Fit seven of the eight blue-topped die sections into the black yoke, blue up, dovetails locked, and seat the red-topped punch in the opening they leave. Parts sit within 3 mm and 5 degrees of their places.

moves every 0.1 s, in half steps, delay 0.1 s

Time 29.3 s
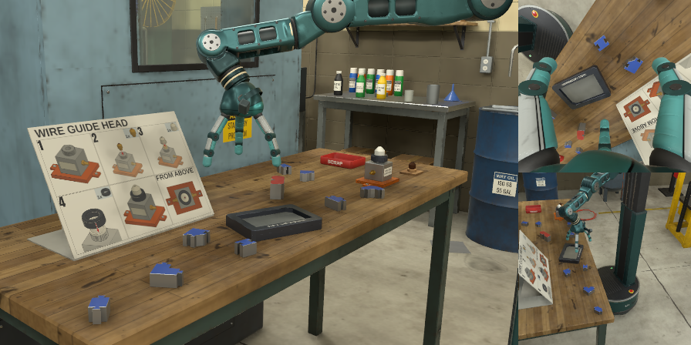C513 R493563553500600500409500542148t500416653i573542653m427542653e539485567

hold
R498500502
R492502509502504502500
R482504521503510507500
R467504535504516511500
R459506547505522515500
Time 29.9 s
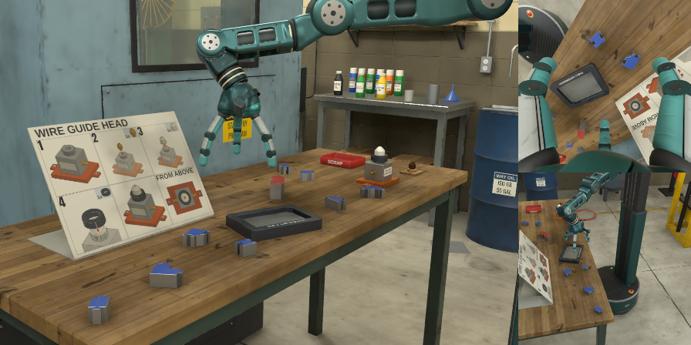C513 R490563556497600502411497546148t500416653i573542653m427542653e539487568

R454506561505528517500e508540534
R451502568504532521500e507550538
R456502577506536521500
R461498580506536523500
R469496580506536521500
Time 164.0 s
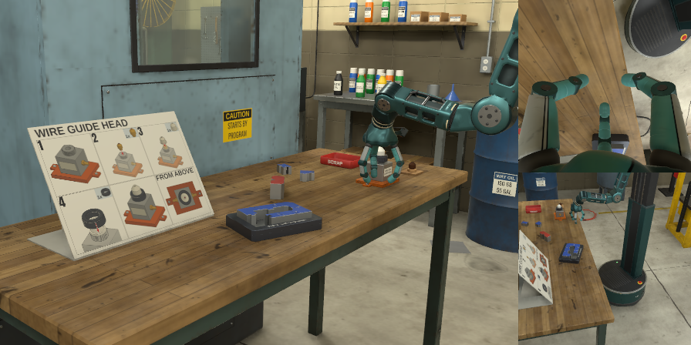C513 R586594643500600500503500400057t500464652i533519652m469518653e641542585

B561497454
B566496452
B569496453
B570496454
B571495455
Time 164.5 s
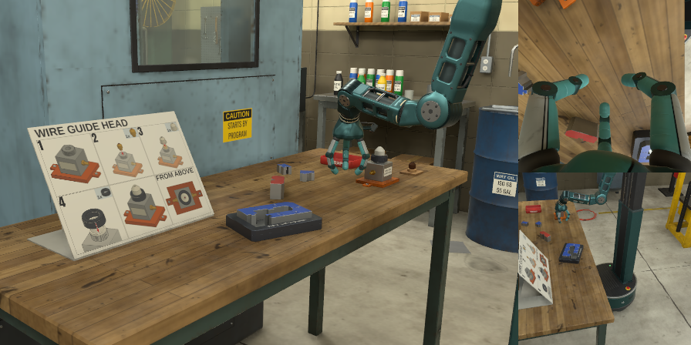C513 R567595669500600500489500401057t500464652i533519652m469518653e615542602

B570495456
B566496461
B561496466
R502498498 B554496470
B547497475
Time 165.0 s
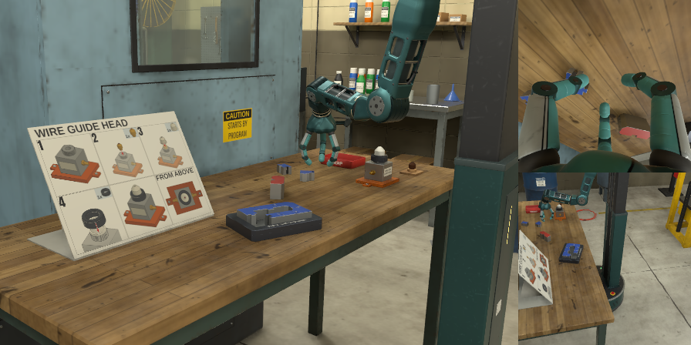C513 R552595698500600500474500404057t500464652i533519652m469518653e589542626

B538497482
R501498496 B528498487
B518498493
B508498499
hold
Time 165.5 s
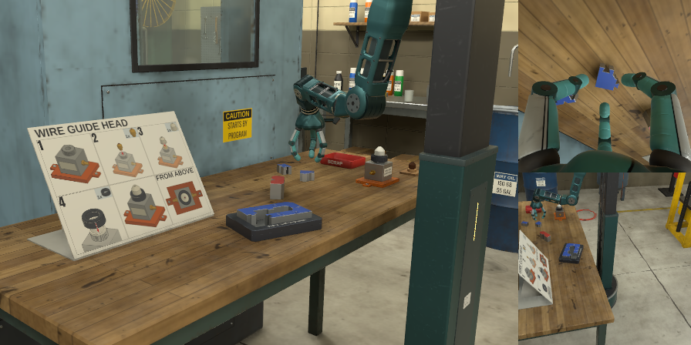C513 R545595712500600500468500405057t500464652i533519652m469518653e576542639

hold
hold
hold
hold
hold
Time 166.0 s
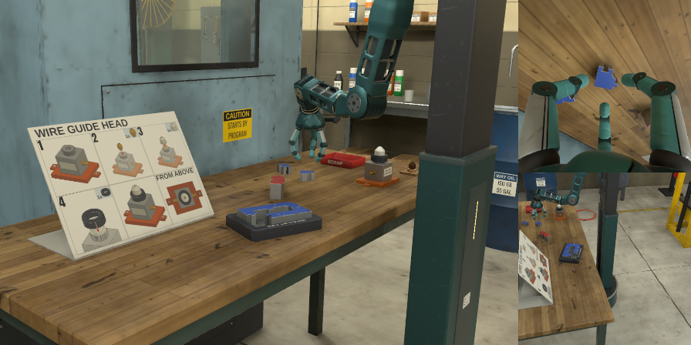C513 R545594711500600500468500405057t500464652i533519652m469518653e576542639

hold
hold
R494504497 B500500500
R488512498
R488518500
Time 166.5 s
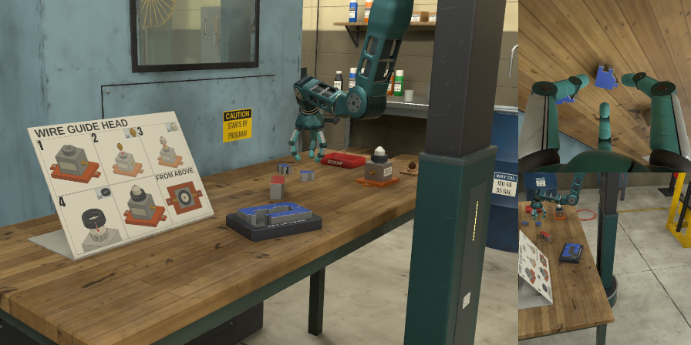C513 R545595711500600500468500405057t500464652i533519652m469518653e576542639

R490520500
R496520499
R500516498
R500510498
R500504500
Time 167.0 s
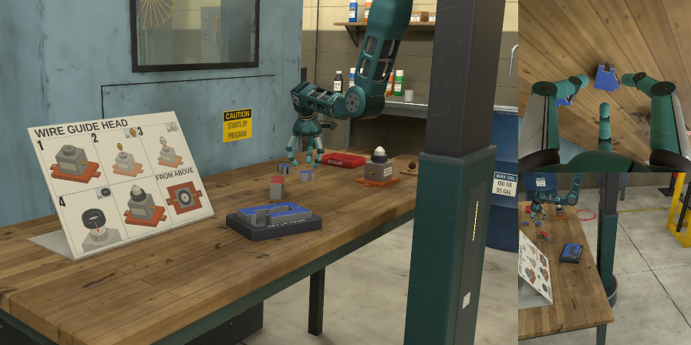C513 R543600711500600500468500405057t500464652i533519652m469518653e575541640

hold
hold
R500508498t500503500i498499500m503498500
R500516498t500505500i496498500m505497500
R500528498
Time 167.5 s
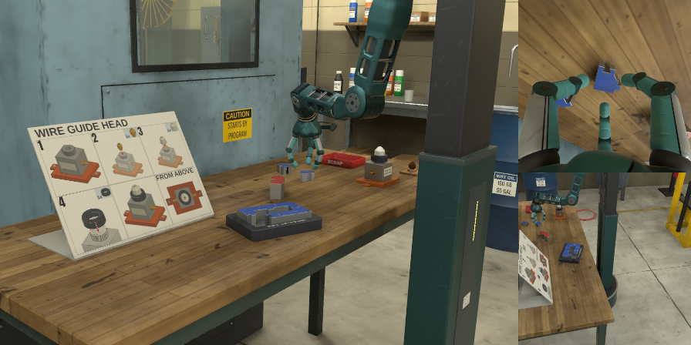C513 R543601711500600500468500405055t500465652i532518652m470518653e575541640

R500534500t500505500i497498500m505497500
R500530500t500505500i497498500m505497500
R500520500t500505500i497498501m505497500
R500510500t500505500i497498501m505497500
Rt500505500i496498500m501500500
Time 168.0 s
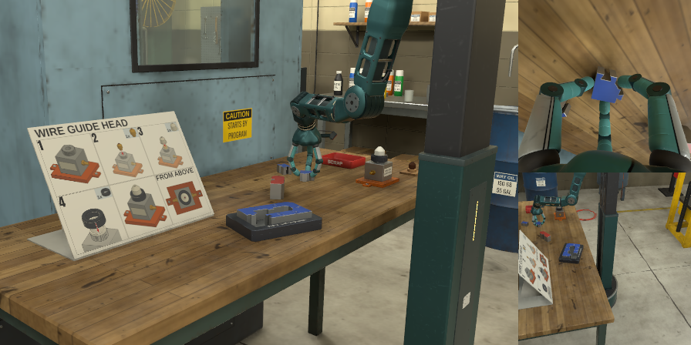C513 R543608711500600500468500405040t500473652i527516652m476514653e575541640

Rt500499500i495497500
Rt500499500i495497500
Rt500507497i493496497m509495496
Rt500521492i478487488m525486487
Rt500527487i470483480m533481479
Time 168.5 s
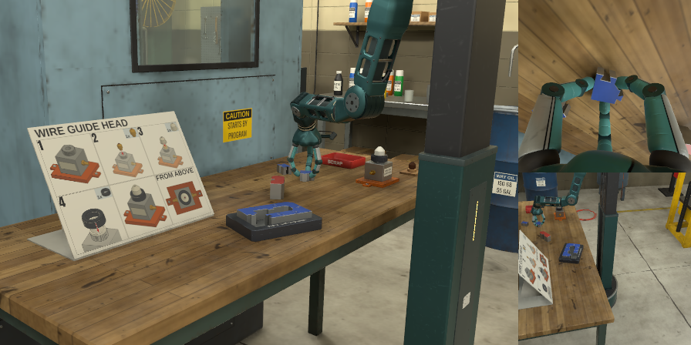C513 R543608710500600500468500405036t500474652i523514653m477513653e575541640

Ri470483481m531482480
hold
Rt500524488m530483481
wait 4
R498498500
hold
hold
hold
R500490500m531484481
R500482500m531484481
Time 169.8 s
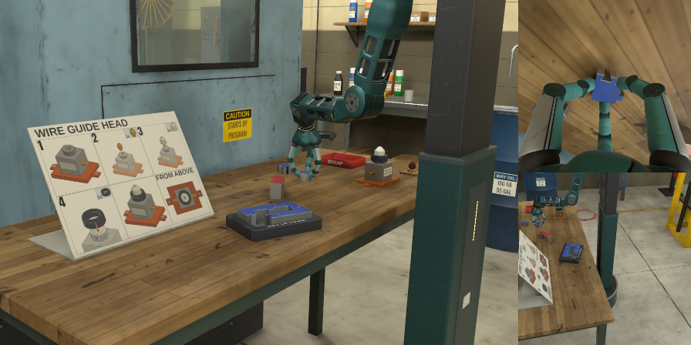C513 R543608710500600500468500405033t500476652i523513652m479512652e575541640

R500474500m531484481
R499468494500498500500m531484481
R494452475500490500500t500527486i467481478m534482477
R487442449500476500500t500530483i463479474m538480473
R473446412500460500500t500533480i460478469m541478468
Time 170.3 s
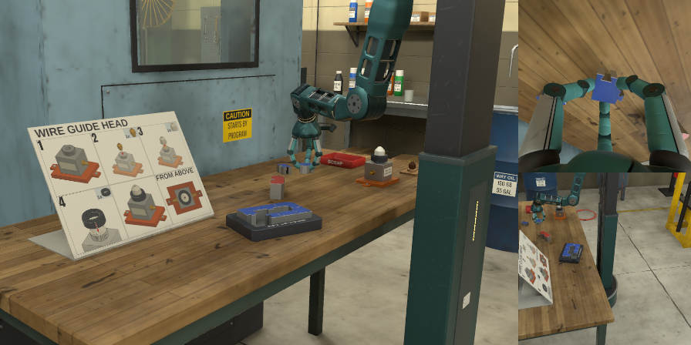C513 R542599707500600500473500404033t500476652i523513652m479512652e576542638

R464458382500448500500i460478470m540479469
R461470365498440500500m540479469
R462476363498438500500m540479469
R460484363498438500500m540479469
R460488363498436500500m540479469
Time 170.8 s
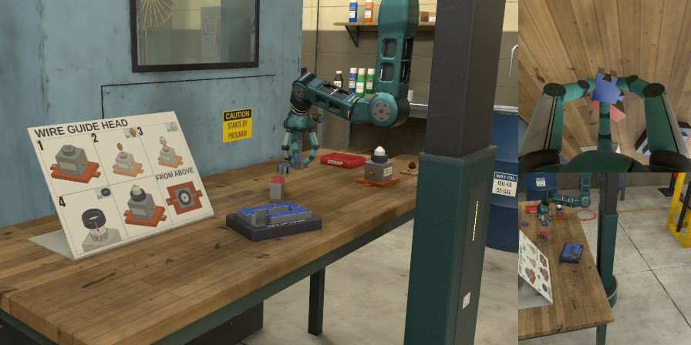C513 R533590675500600501522501402033t500477651i523513652m479512652e588544621

R460492363498436500500m540479469
R458494360498436502500i460478470m541479469
R458496360496436501500i460478470m541480469
R458498360496436499500i460478470m541480469
R458500360498436500500i460478470m541480469
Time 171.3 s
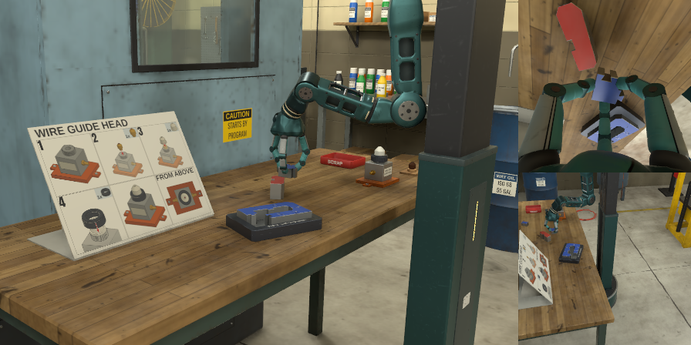C513 R522589639501600501572500431033t500477651i523513652m479512652e599543620

R456502360498438502500i460478470m541480469
R457504358496438501500i460478470m541480469
R458506360496438499500i460478470m541480469
R458508360498436500500i460478470m541480469
R459508365498438500500i460478470m541480469
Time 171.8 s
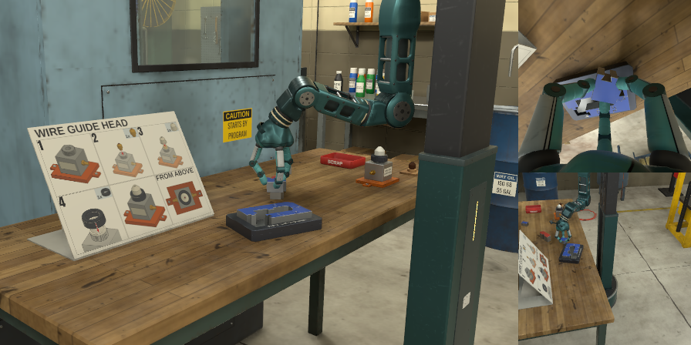C513 R512590603501600501598500480033t500477651i523513652m479512652e591544623

R464510382498448500500i460478470m541480469
R470510405498458500500i460478470m541480469
R478510429496468499500i460478470m541481469
R483510446496476501500i460478470m541481469
R490510466498484502500i460478470m541481469
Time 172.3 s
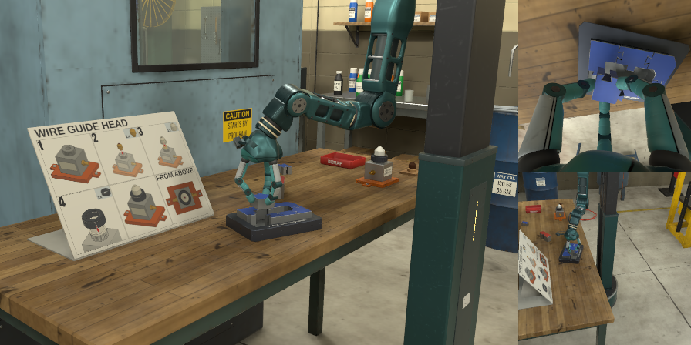C513 R504593577501600501598499521033t500477651i523513652m479512652e577543616

R493508481500490502500i460478469m541481469
R497506491i460478469m541481469
R499502494498498500500i460478469m541481469
Rt501532481i460478469m541481469
Ri460478469m541481469
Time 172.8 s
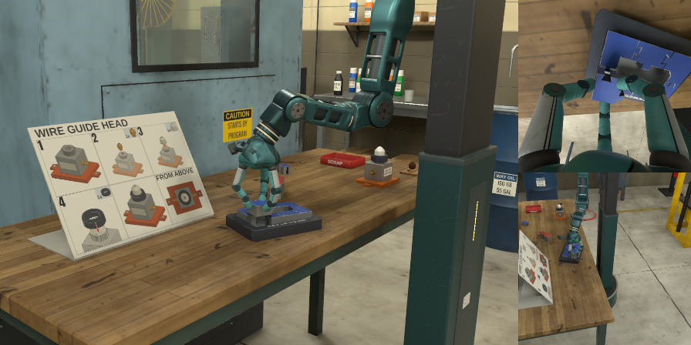C513 R503595573500600500596499527033t500477651i523513652m479512652e575543614

Ri460478469m541481469
Ri459478469m541481469
Ri459478469m541481469
R502500502t501532481i459478469m541481469
R504504503t501532481i459478469m541481469
R504506503t501532481i459478468m541481469
R502506500t501532481i459478468m542481469
R500506500t501532481i459478468m542482469
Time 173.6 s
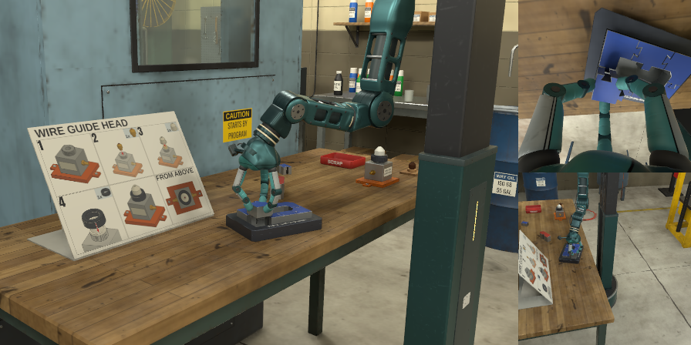C513 R503597573501600500596499527033t500477651i523513652m479512652e575543614

R500506500t501532481i459478468m542482469
R500506500t501532481i459478468m542482469
R500506502t501532481i459478468m542482469
R502506502i460479470m542482469
Ri460478469m542482469
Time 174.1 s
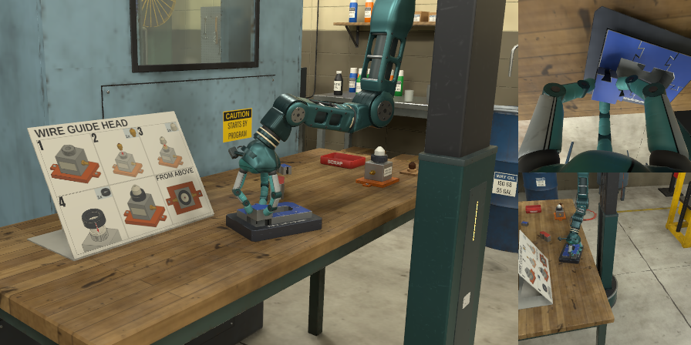C513 R503598573500600500596499527033t500477651i523513652m479512652e575543614

Ri459478469m542482469
R500498500t501532482i459478469m542482469
Ri460478469m542482469
Ri460478469m542482469
R500502500500502500500i460478469m542482469
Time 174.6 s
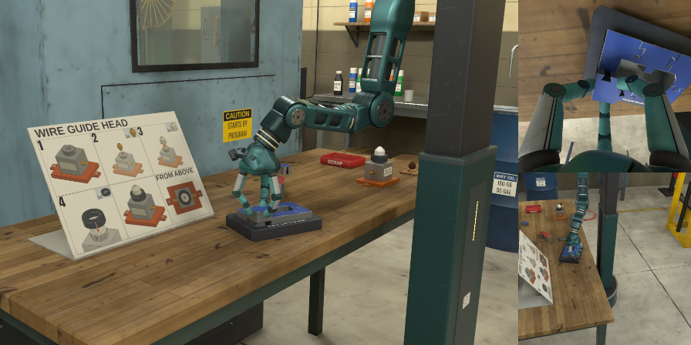C513 R503599573501600500596499527033t500477652i523513652m479512652e576543614

R500508500i459478469m542482469
R500512500i460478469m542482469
R500512500i460478469m542482469
R500512500t501531482i460478470m542482470
R500510500t501531482i460478470m542482470
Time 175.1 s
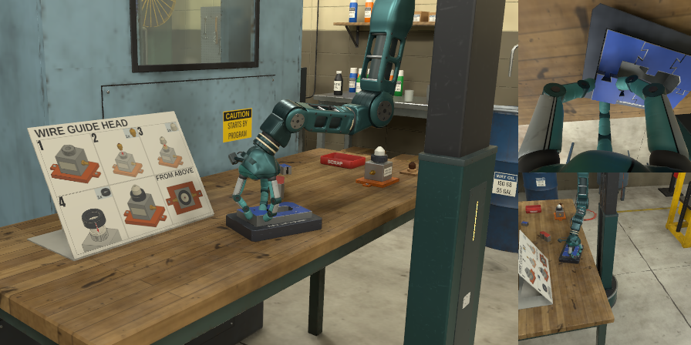C513 R503602573501600500596499526033t500477652i523513652m479512652e575543614

R500508500t501531482i459478469m542482469
R500504500t501531482i459478469m542483469
Rt501531482i460478469m542483469
Rt501531482i460479470m542483469
Rt501531482i460478470m542483470
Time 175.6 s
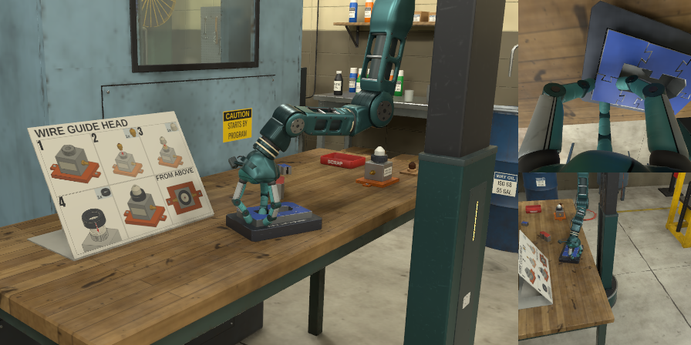C513 R503604573501600500597499526033t500477652i523513652m479512652e575543614

Rt501531482i459478469m542483469
R500500500t501524487i467483479m534486479
Rt500509497i488493495m513495495
R500500500t500499500i500500501m500500501
Rt500499500i501500500m499500500
Rt500498500i501501500m499501500
Rt500498499i501501499m499501499
Rt500495499i503502499m496503499
Rt500495500i504502499m495503499
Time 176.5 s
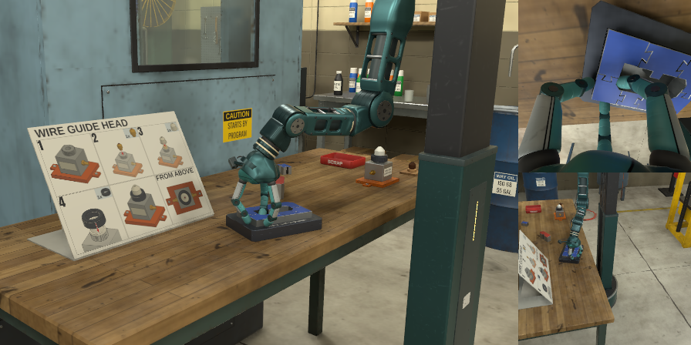C513 R503604573501600500596499526039t500473652i526515652m476514652e575543614

Rt500496501i503502500m495503500
R502502502i501500501m498501501
hold
Ri499500500m501500500
Rt500505499i494496498m506496498
Rt500499500i499500500m500500501
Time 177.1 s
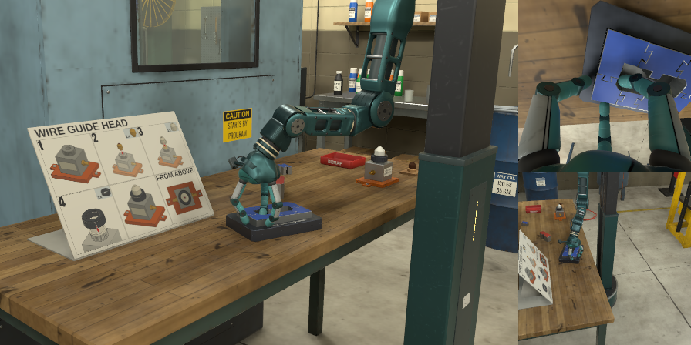C513 R503604573500600500596500526048t500468652i528516653m472516652e575543614

Rm499501500
R502494500t500490501i507504501m492504501
R502482500t500484501i511506501m486508501
R498470498t500482500i515508500m484509500
R498462498t500485500i514508500m486508500
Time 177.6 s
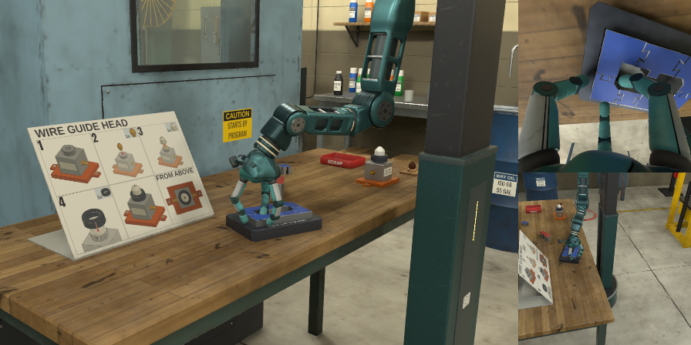C513 R504603574501600500597499526057t500462653i531518653m469518652e576543614

R503466519500508500500t500492500
R508474554500524500500t500497500
R514484594500542500500
R518490623500554500500
R522496638502562500500
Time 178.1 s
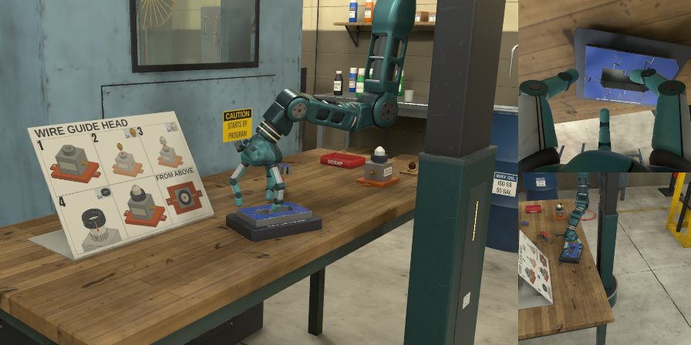C513 R505596584500600500599500510087t500448653i544526653m455526652e580544618

R521498642502566500500
R521500644502566500500
R521502644502564498500
R523504644502566498500
R520502646502566500500
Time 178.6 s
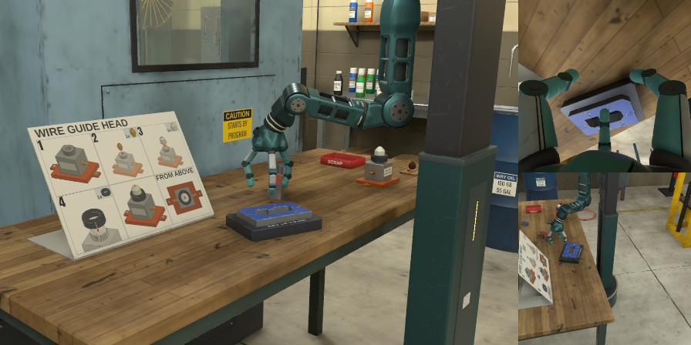C513 R511595621500600499589499454087t500448653i545526653m455526652e591544622

R520504636502560500500
R517504619504554501500
R513502596504544499500
R509502573502532498500
R507502552502522498500
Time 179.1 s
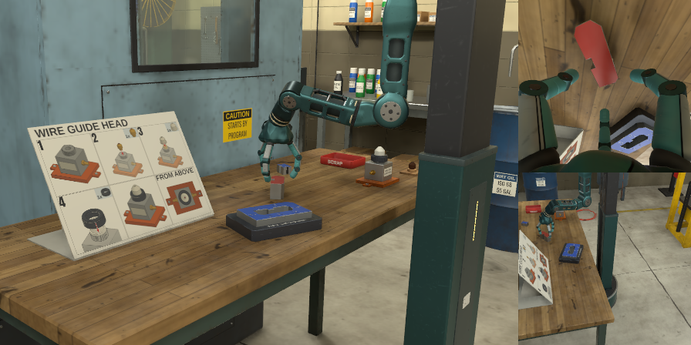C513 R515596653500600499555499416087t500448653i545526653m455526652e589544621

R504500535502516500500
R502500521502510500500
R500500510
hold
hold
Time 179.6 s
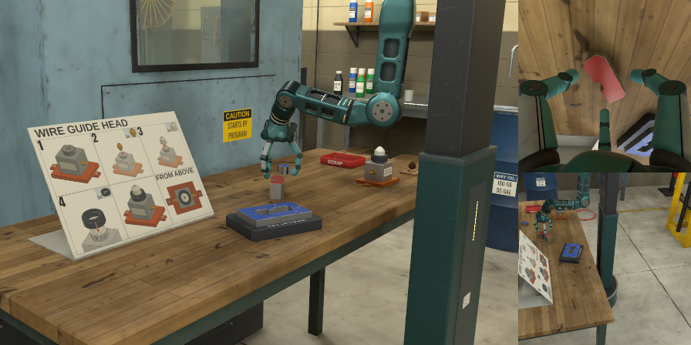C513 R517596662500600500543500410087t500448653i545526653m455526652e586544622

R500500500
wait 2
R500508498
R498518498
R498532498
R498536500
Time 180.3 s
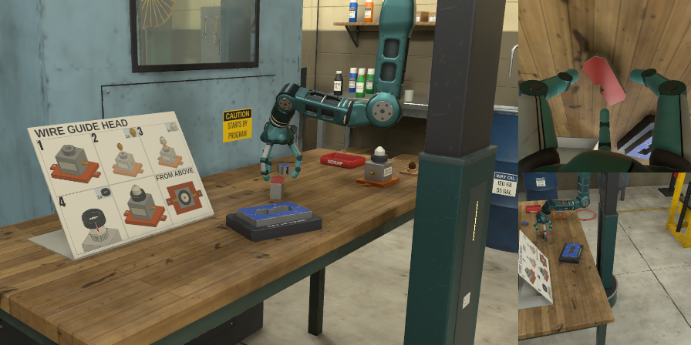C513 R516598662500600500543500410087t500448653i545526653m455526652e586544622

R498532500
R500522500
R500512500
hold
hold
